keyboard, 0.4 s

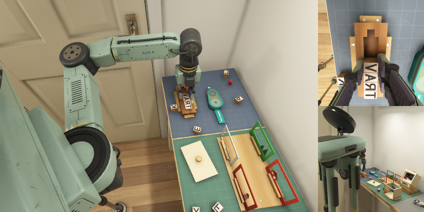R 74 591 492, 0 100 0, 99 0 12, 25. Camera 635, -5 80 59, 100 6 0

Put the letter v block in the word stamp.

> a1 f1 z15
